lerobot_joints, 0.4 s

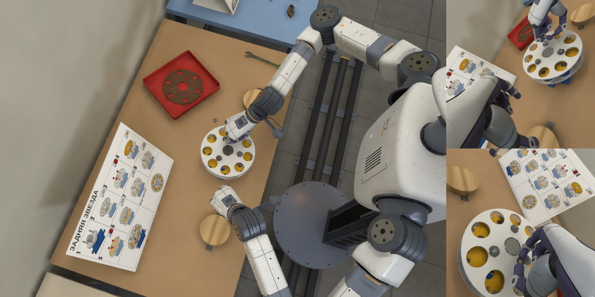R joints 63 38 -89 110 41 -53 40, 497 -42 133, 1 0 -100, 74 67 0, 3, tips 18 34 106, 19 58 108, 7 45 63, -10 42 56, -22 42 50. L joints 32 60 -43 125 58 -62 12, 459 197 196, 0 1 -100, -76 66 1, 49, tips 15 -3 124, 15 -91 125, 6 -44 74, -10 -40 66, -22 -39 60. Torso joints 821. Base. Camera 449 434 1321, 7 -34 -94, -96 -29 4
{"right_j1.pos": 63.1, "right_j2.pos": 38.2, "right_j3.pos": -88.6, "right_j4.pos": 110.2, "right_j5.pos": 41.3, "right_j6.pos": -52.8, "right_j7.pos": 40.3, "right_grip.pos": 3, "right_thumb_x.pos": 18.2, "right_thumb_y.pos": 33.7, "right_thumb_z.pos": 106.2, "right_index_x.pos": 18.8, "right_index_y.pos": 57.6, "right_index_z.pos": 107.9, "right_middle_x.pos": 6.6, "right_middle_y.pos": 45.2, "right_middle_z.pos": 62.9, "right_ring_x.pos": -10.0, "right_ring_y.pos": 42.4, "right_ring_z.pos": 56.1, "right_little_x.pos": -21.7, "right_little_y.pos": 42.1, "right_little_z.pos": 50.4, "left_j1.pos": 31.6, "left_j2.pos": 59.8, "left_j3.pos": -43.0, "left_j4.pos": 124.5, "left_j5.pos": 57.8, "left_j6.pos": -62.5, "left_j7.pos": 11.6, "left_grip.pos": 51, "left_thumb_x.pos": 15.4, "left_thumb_y.pos": -3.2, "left_thumb_z.pos": 124.4, "left_index_x.pos": 15.5, "left_index_y.pos": -90.7, "left_index_z.pos": 125.5, "left_middle_x.pos": 6.3, "left_middle_y.pos": -43.7, "left_middle_z.pos": 74.4, "left_ring_x.pos": -9.8, "left_ring_y.pos": -40.3, "left_ring_z.pos": 65.9, "left_little_x.pos": -21.5, "left_little_y.pos": -38.9, "left_little_z.pos": 59.6, "t1.pos": 821.0, "forward.pos": 0.0, "left.pos": 0.0, "turn_left.pos": 0.0}

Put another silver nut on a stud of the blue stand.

{"right_j1.pos": 63.5, "right_j2.pos": 34.6, "right_j3.pos": -90.2, "right_j4.pos": 110.1, "right_j5.pos": 43.8, "right_j6.pos": -51.4, "right_j7.pos": 34.7, "right_grip.pos": 0, "right_thumb_x.pos": 18.4, "right_thumb_y.pos": 37.7, "right_thumb_z.pos": 104.1, "right_index_x.pos": 19.6, "right_index_y.pos": 53.6, "right_index_z.pos": 105.4, "right_middle_x.pos": 6.6, "right_middle_y.pos": 44.9, "right_middle_z.pos": 62.8, "right_ring_x.pos": -10.4, "right_ring_y.pos": 41.9, "right_ring_z.pos": 56.8, "right_little_x.pos": -21.4, "right_little_y.pos": 42.1, "right_little_z.pos": 50.3, "left_j1.pos": 31.6, "left_j2.pos": 59.8, "left_j3.pos": -43.0, "left_j4.pos": 124.6, "left_j5.pos": 57.7, "left_j6.pos": -62.5, "left_j7.pos": 11.6, "left_grip.pos": 51, "left_thumb_x.pos": 15.4, "left_thumb_y.pos": -3.3, "left_thumb_z.pos": 124.5, "left_index_x.pos": 15.4, "left_index_y.pos": -91.0, "left_index_z.pos": 125.5, "left_middle_x.pos": 6.3, "left_middle_y.pos": -44.0, "left_middle_z.pos": 73.8, "left_ring_x.pos": -9.9, "left_ring_y.pos": -40.2, "left_ring_z.pos": 65.9, "left_little_x.pos": -21.5, "left_little_y.pos": -39.1, "left_little_z.pos": 59.7, "t1.pos": 821.0, "forward.pos": 0.0, "left.pos": -0.1, "turn_left.pos": 0.0}
